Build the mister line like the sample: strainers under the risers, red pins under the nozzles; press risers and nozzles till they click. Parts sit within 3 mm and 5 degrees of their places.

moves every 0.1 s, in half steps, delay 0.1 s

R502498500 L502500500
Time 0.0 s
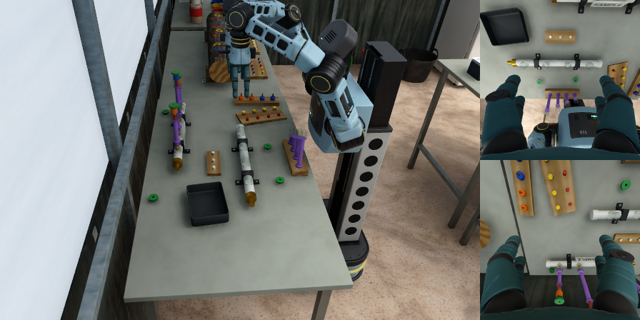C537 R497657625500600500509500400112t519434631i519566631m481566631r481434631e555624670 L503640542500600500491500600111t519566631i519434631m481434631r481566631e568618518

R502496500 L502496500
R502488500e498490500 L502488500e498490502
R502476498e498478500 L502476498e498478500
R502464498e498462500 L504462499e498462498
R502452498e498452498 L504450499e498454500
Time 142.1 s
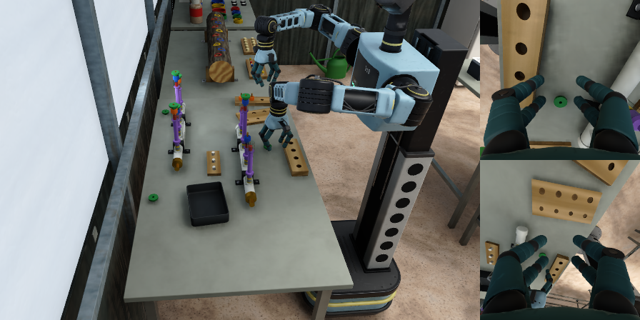C537 R530674620505599490588501548037t519474631i519527631m481526631r481473631e588623670 L538707554501600499406500466045t518531631i519469631m481469631r481531631e555620485

R478562622511490504500 L479510561
R478566620509490504500 L480510553
R478572612509492506500 L482512545
R480576602509492506500 L485512540
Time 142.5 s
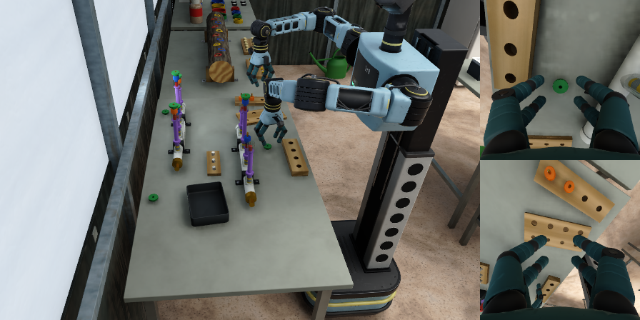C537 R526684640504600495585500553037t519474631i519527631m481526631r481473631e595627673 L534709565500600499406500466045t518531631i519469631m481469631r481531631e555624496

R483574584507494505500 L488512532
R488570565508494503500 L491514525
R492562545506496503500 L495514515
R495554528506496503500 L498514510
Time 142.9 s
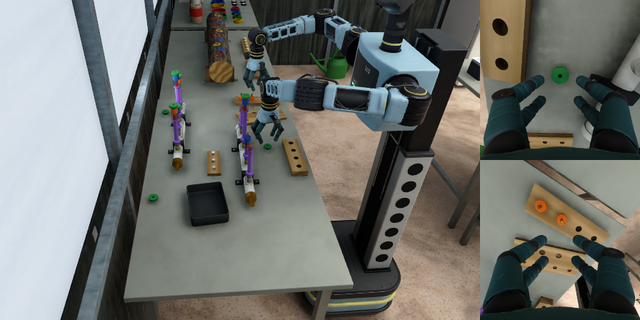C537 R523697654502600498583500556037t519474631i519527631m481526631r481473631e596629673 L532711571500600499406500466045t518531631i519469631m481469631r481531631e556628503

R498540514 L499510504
R501528506 L502506500
L502504498
hold
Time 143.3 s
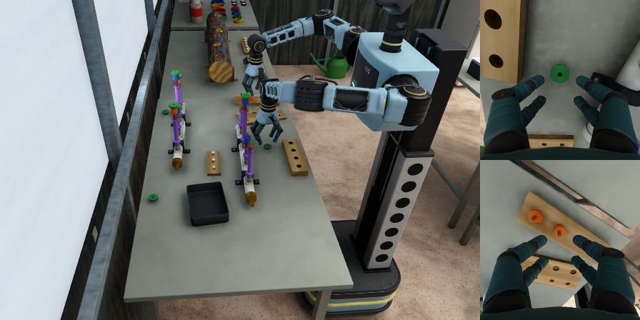C537 R522704657501600500582499557037t519474631i519527631m481526631r481473631e595629673 L531713572500600500406500466045t518531631i519469631m481469631r481531631e556630505

hold
L502498498
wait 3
R503498496
R501498494 L503498496
R501498494 L503498494
R501498494
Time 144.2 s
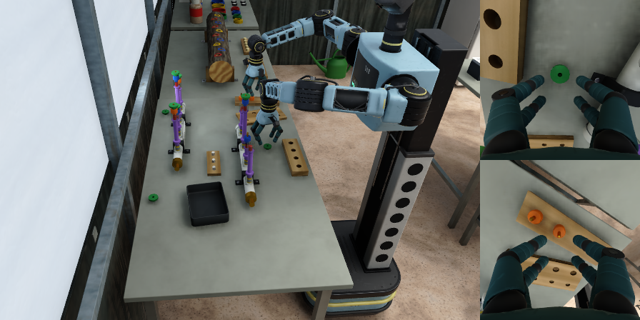C537 R522704657500600500582500557037t519474631i519527631m481526631r481473631e595630673 L531713572500600500406500466045t518531631i519469631m481469631r481531631e556630505

hold
hold
hold
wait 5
L500510498
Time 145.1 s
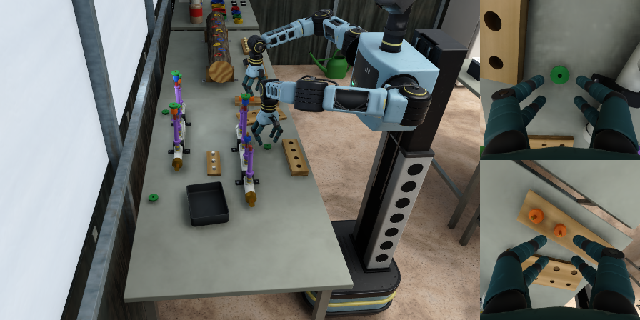C537 R522704656501600500582500557037t519474631i519527631m481526631r481473631e594630673 L532713571500600500406500466045t518531631i519469631m481469631r481531631e556629505

L500520498
L502526498
L502524498t500496500i500505500m500505500r500495500
L502516498
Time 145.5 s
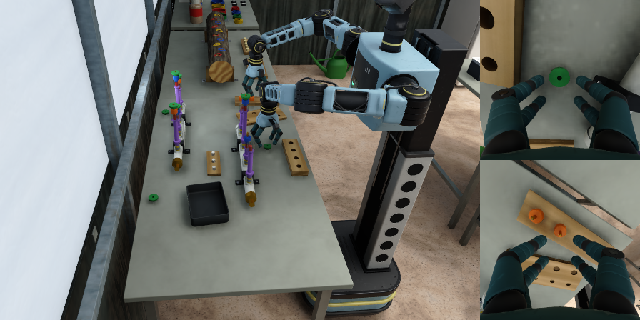C537 R522704656501600500582500557037t519474631i519527631m481526631r481473631e594630673 L531716572500600500406500466045t518531631i519469631m481469631r481531631e557631505

L502510498t500496500i500505500m500505500r500495500
Lt500496500i500505500m500505500r500495500
Lt500496500i500504500m500504500r500496500
Lt501500500i500501500m500501500r500499500
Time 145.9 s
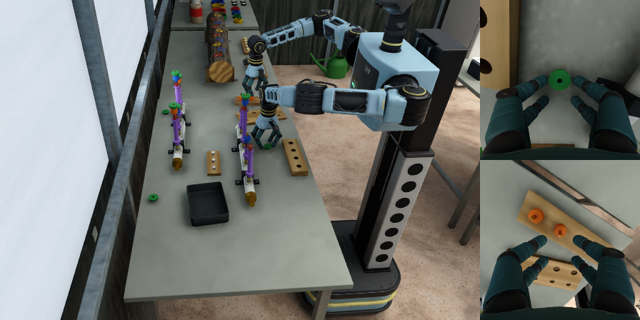C537 R522704656501600500582500557037t519474631i519527631m481526631r481473631e594630673 L531718572500600500406500466034t518525631i519475631m481475631r481525631e557633506

L501498496t500493499i500512497m500512497r500488497
L499488492t500498500i500501500m500501500r500499500
L499474484t500493498i500511497m500510497r500489497
L501454470t500487496i500519493m500516494r500483494
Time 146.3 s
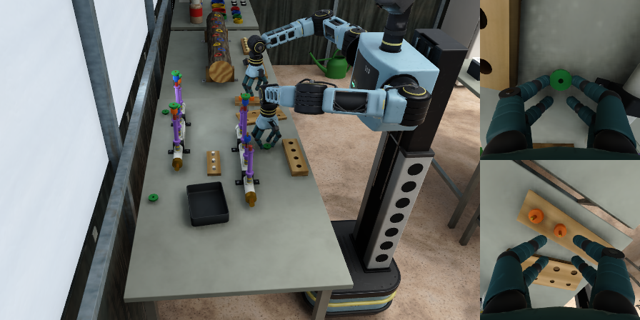C537 R522704656501600500582500557037t519474631i519527631m481526631r481473631e594630673 L531717571500600500406500466028t519523631i519478631m481481630r481519630e557632505

L504434454t500489496i500519493m500515494r500485494
L510418435t500491498i500515495m500507498r500493498
L514404423t500494499i500511497m500497502r500503502
L513398415t500496500i500508498m500494503r500506503
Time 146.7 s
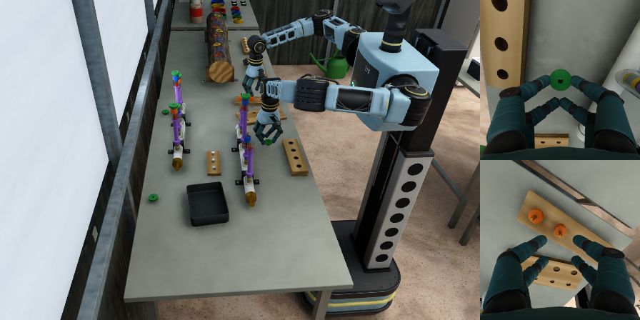C537 R522704656501600500582500557037t519474631i519527631m481526631r481473631e594630673 L532706563499600500406499466026t519522630i519480630m481493626r481507626e555625497

L509394414t500496500i500506499m500493503r500507503
L501394415t500497499i500504499m500493502r500507502
L488394419t500497499i500504499r500506501
L467398425t500498499i500503499m500496501r500505501
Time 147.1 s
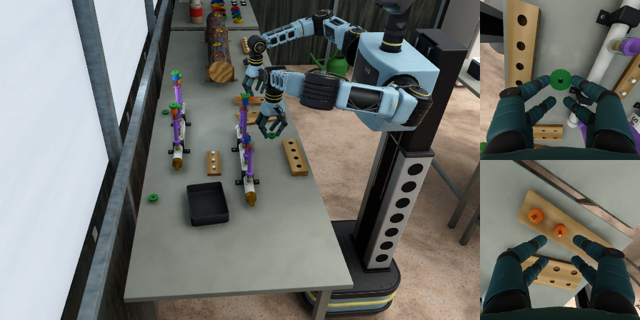C537 R522704656501600500582500557037t519474631i519527631m481526631r481473631e594630673 L532689549499600500406499466027t519522631i519479631m481485629r481514629e557614481

L448402430t500499500m500497501
L432416439i500503500m500497501
L426432446i500502500r500502501
L427452456
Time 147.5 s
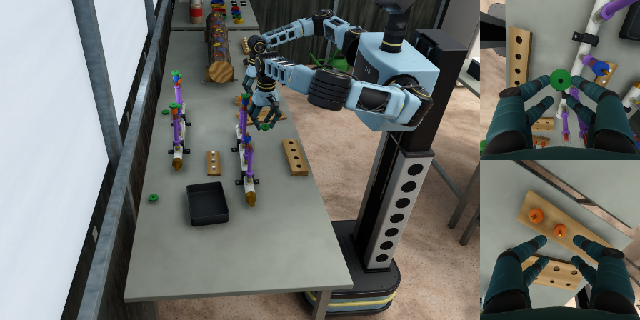C537 R522704656500600500582500557037t519474631i519527631m481526631r481473631e594630673 L523673538500600500406500466028t519523631i519479631m481482630r481518630e560607471

L433468464
L444486472m500499500
L459498478t500499500
L474506485r500501500
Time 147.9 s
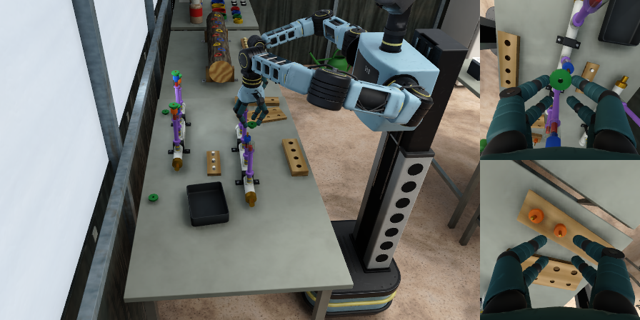C537 R522704656501600500582500557037t519474631i519527631m481526631r481473631e595630673 L512668532500600500406500466028t519523631i519478631m481481630r481519631e560607472

L487508492
L495506495
hold
hold
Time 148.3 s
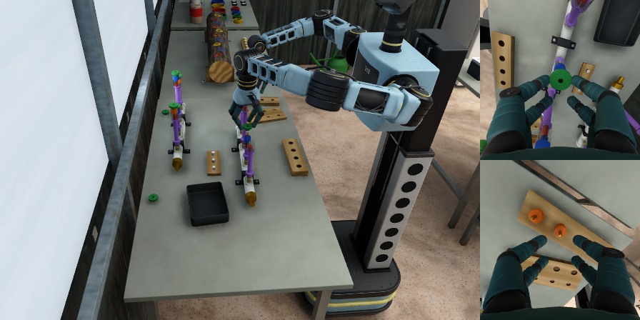C537 R522704656500600500582500557037t519474631i519527631m481526631r481473631e595630673 L509670531500600500406500466029t519523631i519478631m481481630r481520631e559609473

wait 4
R502512500 L504506499
R502528500 L506512499
R502538500 L506518499
R502540500 L504520499
